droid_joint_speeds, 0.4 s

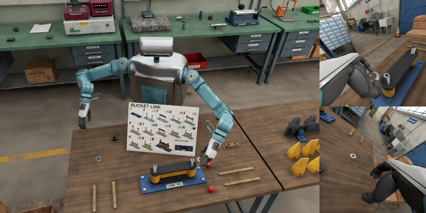R joints 57 66 -38 120 57 -77 39, 519 -316 123, 0 0 -100, 100 9 0, 57, tips 15 11 124, 24 83 126, 7 83 125. L joints 52 53 -10 85 69 -76 24, 605 410 159, 8 -45 -89, -98 -18 0, 19, tips 17 -23 107, 17 -69 109, 7 -44 64. Torso joints 228. Base. Camera 1408 439 1118, -75 -24 -62, -31 95 2

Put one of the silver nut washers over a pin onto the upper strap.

[0.00, 0.00, 0.00, 0.00, 0.00, 0.00, 0.00, 0.41, 0.000, 0.000, 0.000, 0.000, 0.000, 0.000, 0.000, 0.000, 0.000, 0.04, -0.01, -0.01, 0.00, 0.05, -0.05, -0.04, 0.84, -0.001, 0.002, 0.000, -0.001, -0.005, 0.001, 0.000, 0.000, 0.006, 0.000, 0.000, 0.000, 0.000]
